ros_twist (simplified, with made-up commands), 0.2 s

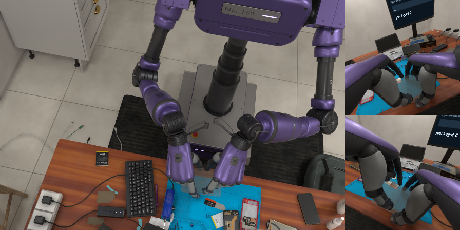R 794 -84 30, 0 46 -89, 100 2 1, 75, tips 27 12 218, 27 148 219, 11 78 110, -17 74 98, -39 73 89. L 792 -49 79, 2 -33 -94, -100 -2 -2, 55, tips 27 -26 218, 27 -137 220, 11 -79 109, -18 -74 99, -39 -74 89. Camera 1466 -194 1694, -52 -4 -85, -18 98 7

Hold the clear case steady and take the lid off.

right_twist: {linear: {x: 0.000, y: 0.000, z: 0.000}, angular: {x: 0.00, y: 0.00, z: 0.00}}
right_gripper: {position: 0.060}
right_thumb: {thumb_x: 0.000, thumb_y: 0.000, thumb_z: 0.000}
right_index: {index_x: 0.000, index_y: 0.000, index_z: 0.000}
right_middle: {middle_x: 0.000, middle_y: 0.000, middle_z: 0.000}
right_ring: {ring_x: 0.000, ring_y: 0.000, ring_z: 0.000}
right_little: {little_x: 0.000, little_y: 0.000, little_z: 0.000}
left_twist: {linear: {x: 0.000, y: 0.000, z: 0.000}, angular: {x: 0.00, y: 0.00, z: 0.00}}
left_gripper: {position: 0.040}
left_thumb: {thumb_x: 0.000, thumb_y: 0.000, thumb_z: 0.000}
left_index: {index_x: 0.000, index_y: 0.000, index_z: 0.000}
left_middle: {middle_x: 0.000, middle_y: 0.000, middle_z: 0.000}
left_ring: {ring_x: 0.000, ring_y: 0.000, ring_z: 0.000}
left_little: {little_x: 0.000, little_y: 0.000, little_z: 0.000}
